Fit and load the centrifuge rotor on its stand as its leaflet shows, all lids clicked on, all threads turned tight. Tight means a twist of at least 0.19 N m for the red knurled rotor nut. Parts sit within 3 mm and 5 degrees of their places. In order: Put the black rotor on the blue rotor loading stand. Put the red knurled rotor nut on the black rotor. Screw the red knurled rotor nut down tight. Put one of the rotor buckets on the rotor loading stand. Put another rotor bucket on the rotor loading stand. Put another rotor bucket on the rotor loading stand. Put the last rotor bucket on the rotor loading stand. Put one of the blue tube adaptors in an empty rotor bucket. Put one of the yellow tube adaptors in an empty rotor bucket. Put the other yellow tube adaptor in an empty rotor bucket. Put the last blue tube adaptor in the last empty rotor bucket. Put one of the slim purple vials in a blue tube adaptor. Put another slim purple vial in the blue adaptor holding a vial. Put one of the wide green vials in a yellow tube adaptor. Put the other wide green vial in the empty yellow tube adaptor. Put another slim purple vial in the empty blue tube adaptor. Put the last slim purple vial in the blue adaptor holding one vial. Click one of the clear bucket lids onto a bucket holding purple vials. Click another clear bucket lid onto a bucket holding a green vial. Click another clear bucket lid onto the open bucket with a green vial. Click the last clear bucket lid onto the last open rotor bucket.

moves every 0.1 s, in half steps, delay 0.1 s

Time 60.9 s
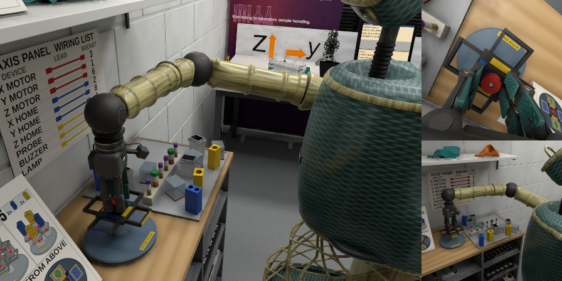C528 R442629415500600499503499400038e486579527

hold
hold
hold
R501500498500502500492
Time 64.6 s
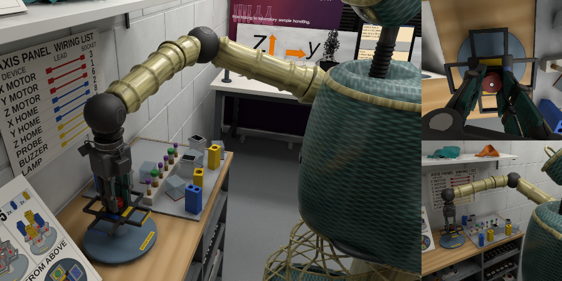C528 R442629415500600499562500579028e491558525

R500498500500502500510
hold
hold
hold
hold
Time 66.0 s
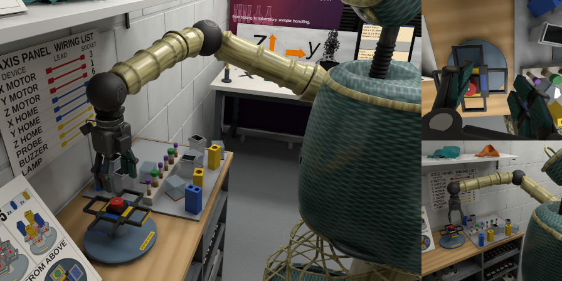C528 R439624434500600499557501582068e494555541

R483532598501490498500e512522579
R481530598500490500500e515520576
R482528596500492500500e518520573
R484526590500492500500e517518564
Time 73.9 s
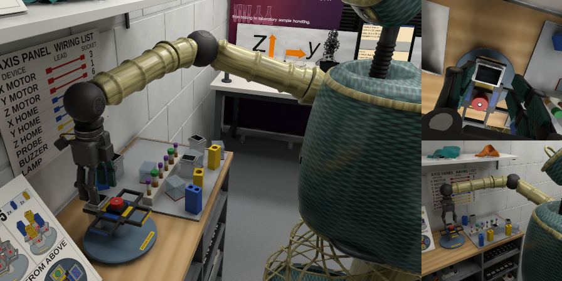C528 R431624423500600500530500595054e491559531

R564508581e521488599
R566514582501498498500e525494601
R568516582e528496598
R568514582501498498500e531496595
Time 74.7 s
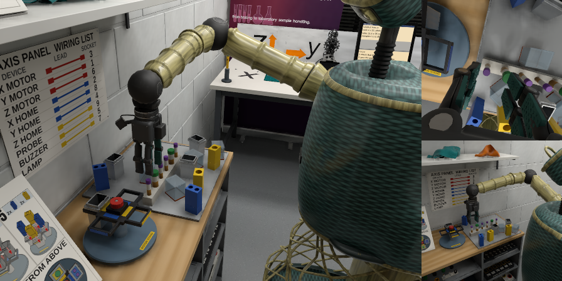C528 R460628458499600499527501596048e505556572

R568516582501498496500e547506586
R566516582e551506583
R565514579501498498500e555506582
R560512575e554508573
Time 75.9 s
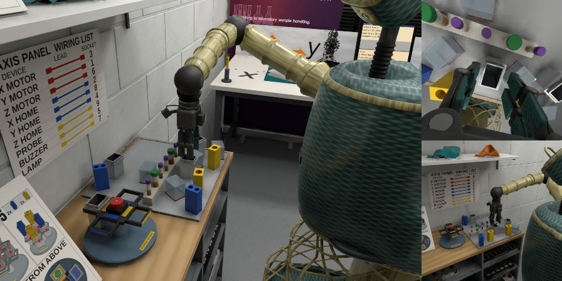C528 R483633487500600500525500597048e524558600

R498528499
R500530500
R500524500e495518502
R501514498
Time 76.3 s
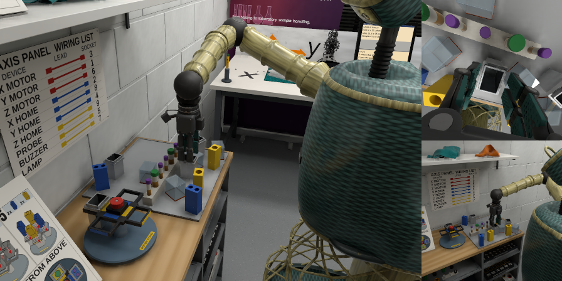C528 R483638488500600500525500597048e522561599

hold
hold
R500498500500500500481
R500500500
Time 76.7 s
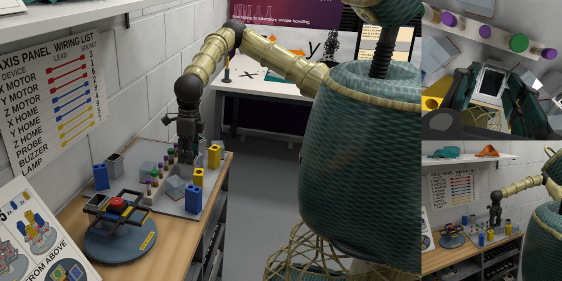C528 R483639487500600500525500597048e522562599

hold
hold
hold
hold
R500484500500500500490
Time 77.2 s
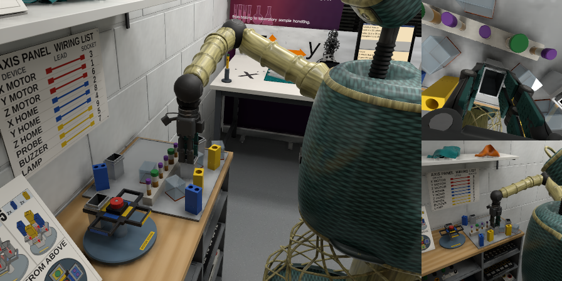C528 R483639487500600500525500597036e522562599

R501466498
R498446495e506478496
R494434487e503474492
R483436470
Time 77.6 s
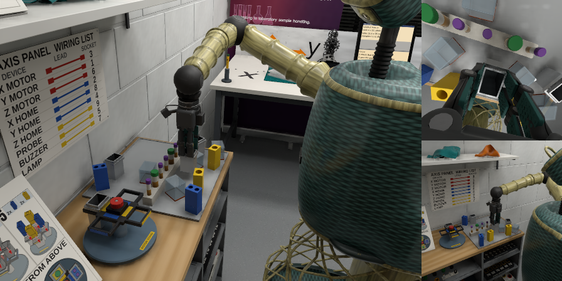C528 R482629486500600500525500597036e523557599

R474442448
R463456427501502498500e457474431
R453466413e447484419
R451474407500502500500e447486412
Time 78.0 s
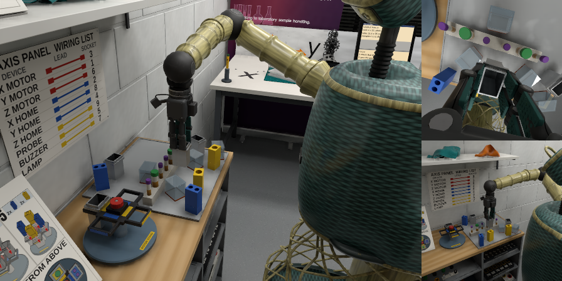C528 R474619472501600500525500597036e515551584

R452474406499502502500e452484410
R452472406e457486409
R450472405499502502500e459488408
R450476405e464490406
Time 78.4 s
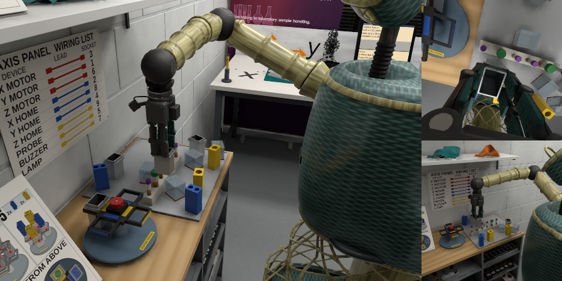C528 R464613451502600500527500596036e505548564

R452478406499502502500e467494405
R452478406e471496404
R449480407499502502500e475498401
R450482405e478500398
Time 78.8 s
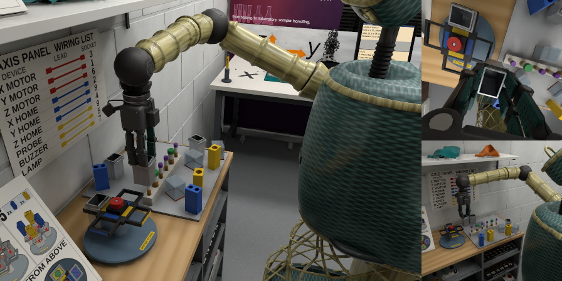C528 R453608431502600500528499596036e498547542

R450482405499502504500e480502397
R450482405499502504500e485506396
R451488407499502502500e488512393
R458510423499502502500e491518409
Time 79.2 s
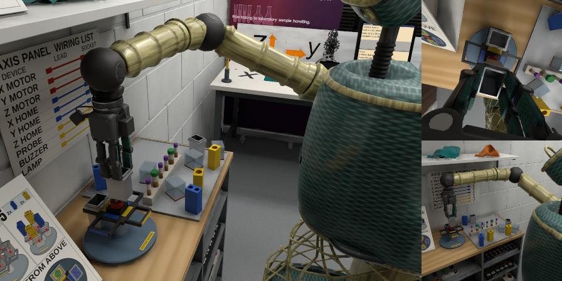C528 R444605413502600500529500596036e495547524

R468532441e491524433
R482540468e492524465
R491536488e493518489
R497522501
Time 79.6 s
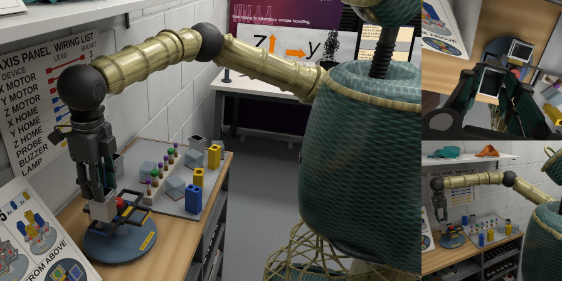C528 R438612401501600500530500596036e493552509

R499506502
hold
hold
R499506502
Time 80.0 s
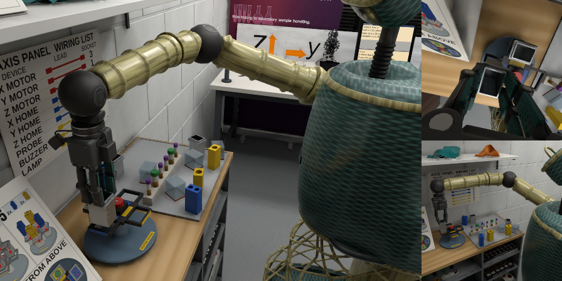C528 R438613401501600499530500596036e492553509

R499512502
R500514500
R502514501
R502518501
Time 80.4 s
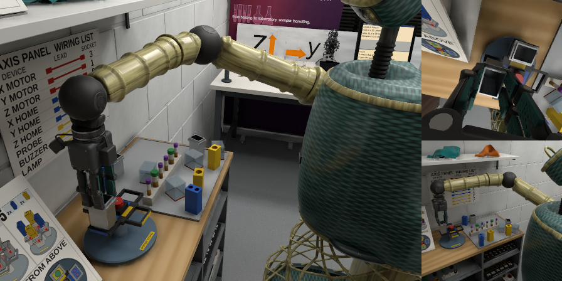C528 R438616402501600500530500596036e492554509

R500526500e495516502
R500532500e493520502
R500534500e493518502
R500540500e493520502
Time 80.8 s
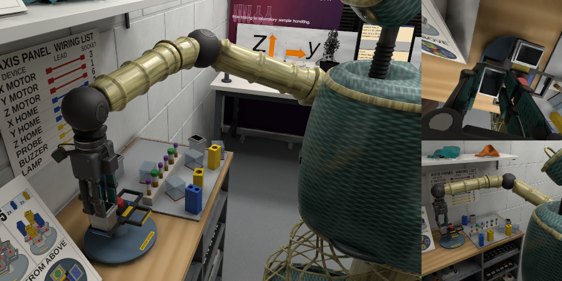C528 R437623402501600500530500595036e491558509

R500546500e493522502
R500536500e495518502
R500520500
hold
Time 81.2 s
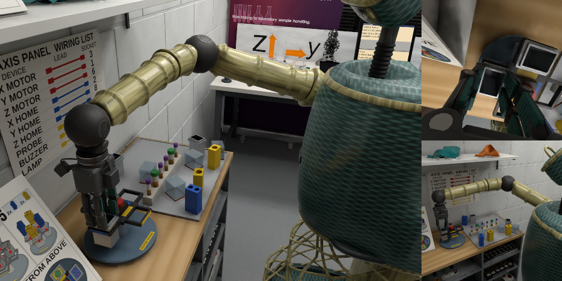C528 R437631402501600499530500595036e490562510

hold
R500500500
hold
R502500501500500500510
R502500501500500500506
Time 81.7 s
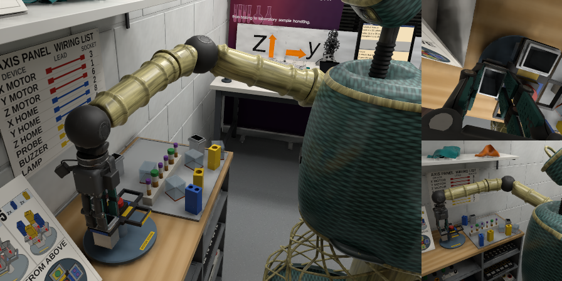C528 R437631402501600499530500595036e490562510

R500500500
hold
hold
hold
R500484500
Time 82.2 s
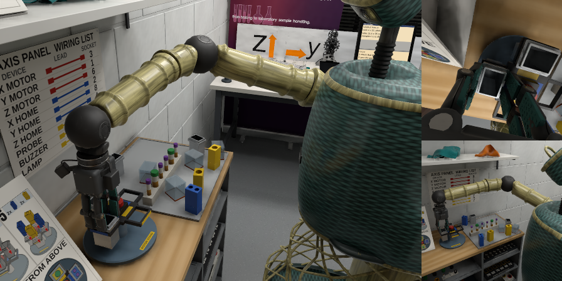C528 R437631402501600500530500595042e490562510

R499468502
R500454513e507478511
R496452528500502500521e506480525
R489470560e504486553
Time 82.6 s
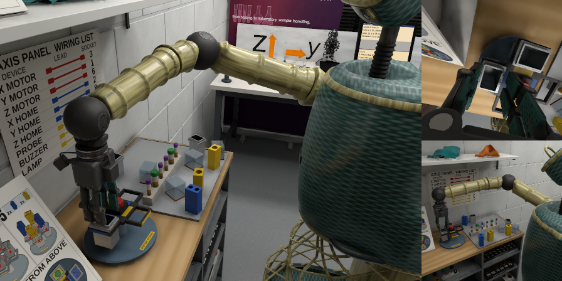C528 R437624404500600500530500595042e491557512

R483494586500502500500e503494573
R481512599500504500500e503502584
R478516601500504500500e505506585
R481516599500504500500e506508581
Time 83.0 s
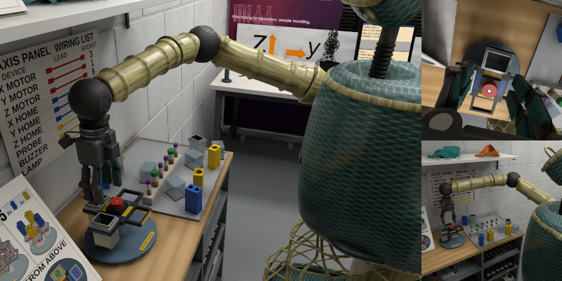C528 R434623419500600499532501595063e492557525

R481516599501504498500e511508581
R480516601501504498500e512508577
R480516601e515508576
R482516600500504500500e517510575
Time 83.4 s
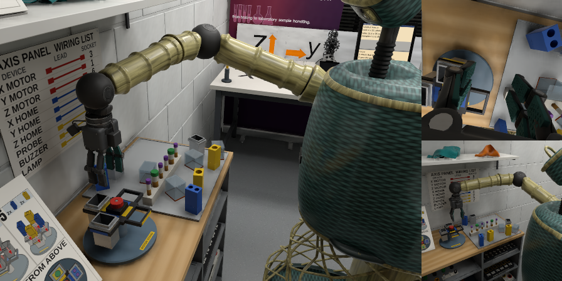C528 R429626441500600499535501594063e494558543

R480516601e519510571
R480516601503504499500e520512567
R481516599503504499500e521512565
R480516595500504500500e520512561
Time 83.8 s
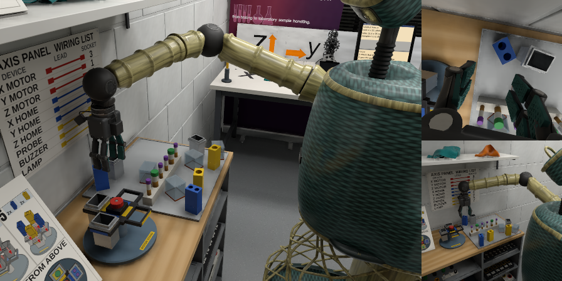C528 R425630466500600499537500593063e499562563

R481514591500504500500e520510554
R487510570e517508540
R491506541e512504526
R496502518e505502510
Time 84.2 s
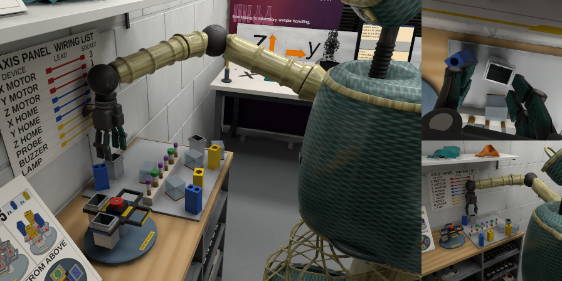C528 R421633483500600499539501592063e503563572

hold
hold
hold
hold
hold
